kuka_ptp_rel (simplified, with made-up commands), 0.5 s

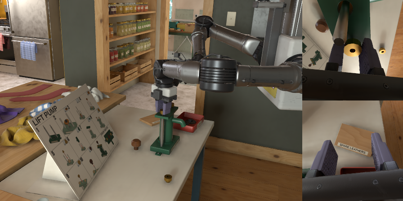R joints 112 41 -126 134 39 -86 -59, 494 -213 213, 75 -25 -62, -32 -95 0, 57. L joints 97 30 -103 98 95 -80 117, 533 109 181, 0 0 -100, -77 64 0, 27. Torso joints 304. Base. Camera 534 1226 617, 4 -94 -33, -100 -5 3

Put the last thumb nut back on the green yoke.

L: PTP_REL {A1 -0.83, A2 0.27, A3 1.13, A4 0.10, A5 -0.62, A6 -0.67, A7 -64.26}
L: GRIP(0.1)
